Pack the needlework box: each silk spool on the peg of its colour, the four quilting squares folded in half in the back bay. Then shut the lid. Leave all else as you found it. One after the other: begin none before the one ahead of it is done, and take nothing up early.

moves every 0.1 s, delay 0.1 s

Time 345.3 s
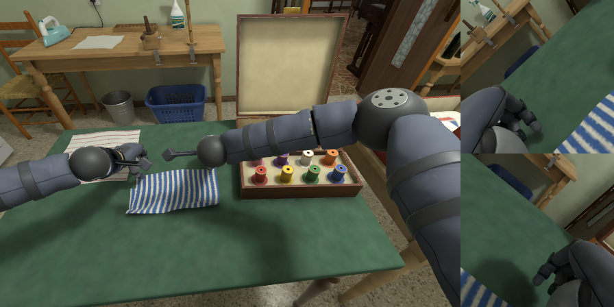C546 R482623364498599517490483598017t515524625i515569625m507543574r490540566l478539560e558546314 L431623356500599517496517402017t515476624i515431625m507457574r490460566l479461559e369564272 E502545

hold
R500502500
hold
hold
R500502503t500499499 L499502503
R500502507 L499502507
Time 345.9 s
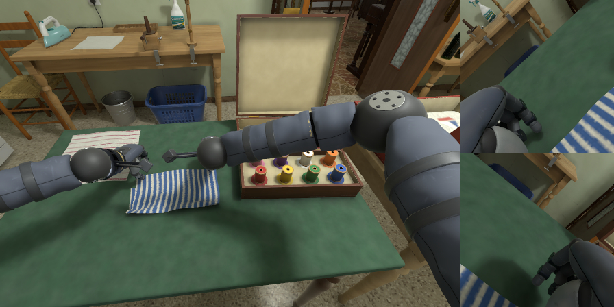C545 R482623365498599517490483598017t515524624i515569625m507543574r490540566l478539560e557547315 L431623357500598517496517402017t515476624i515431625m507457574r490460566l479461559e369565273 E502545

R499502513 L499502513
R499501518 L498502518t500499500
R499501521 L498502521
R498501522 L498502523
R498501523t500501501 L498502524
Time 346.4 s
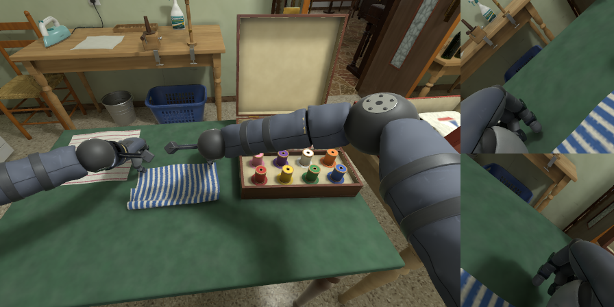C546 R481623374498599517490483598018t515523624i515569625m507543574r490540566l478539560e555548315 L430623366501599517496517402018t515476624i515431625m507457574r490460566l479461559e372566278 E502545

R498501523 L497502524t500498500
R498501523 L497501524e509499514
R498502523t500502500e491510500 L498501524e509498514
R498502523e493517499 L498501524
R498502523501500500500t500502500e493519498 L498501523
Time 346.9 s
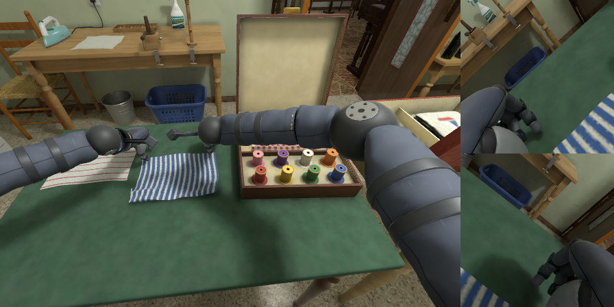C546 R480623386498599516490484598018t515523625i515569625m507543574r490540566l478539560e550553315 L429623379500599517496517402016t515475624i515431625m507457574r490460566l479461559e377566285 E502545

R499501523e491518498 L498501523
R499501523t501502500e487518498 L498501523
R498501523e484519497 L498501524
R498501523e480517496 L498501523t499501500
R498502521e478514494 L498501521
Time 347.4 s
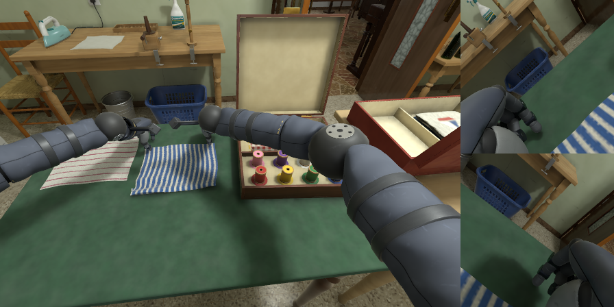C546 R479623398498599517490483598017t515524625i515569625m507543574r490540566l478539560e542562313 L428623391501599517496517402016t515475624i515431625m507457574r490460566l479461559e383566292 E502545

R498502518e477510494 L498501519
R499502514t500501499 L499501514
R499502509 L499501509
R500502505 L499501505
Lt500499500
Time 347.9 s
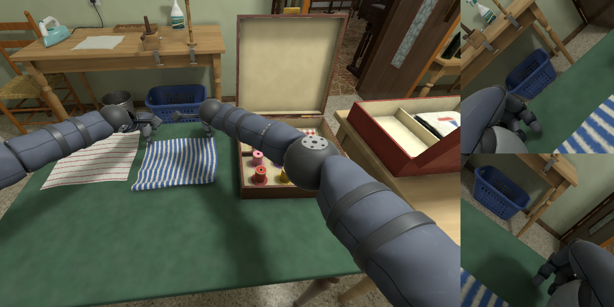C546 R479623404498599517490483598017t515524624i515569625m507543574r490540566l478539560e533565311 L428623397501599517496517402017t515476624i515431625m507457574r490460566l479461559e387566296 E502545

Lt501499500
hold
Rt499495500i499505500 Lt501505500i500495500
R500499501t499494500 L501499501t501507500
R500496500t499493501i500504500 L501496500
R500492495499500500500t499494501 L501493495499500500500t500506500
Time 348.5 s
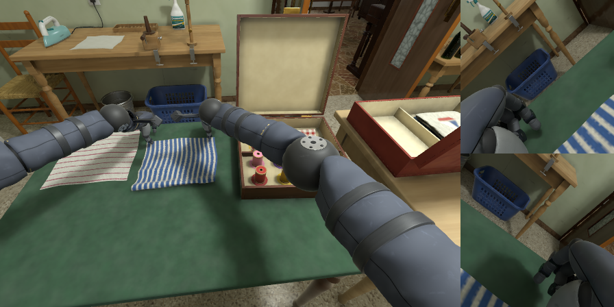C546 R479623404498599517490483598024t515520624i515574625m507543574r490540566l478539560e534565310 L428623397500599517496517402025t516481624i515426625m507457574r490460566l479461559e387566295 E502545

R502490488t500498500 L500490489t499501500
R503493477497501500500t501501500 L501492478497500500500
R505497468495502499500e532500505 L503497469495500500500t500498500
R505498463494502499500e531503503 L503499465495500500500
R504498462494501500500e527496503 L503499463494500500500
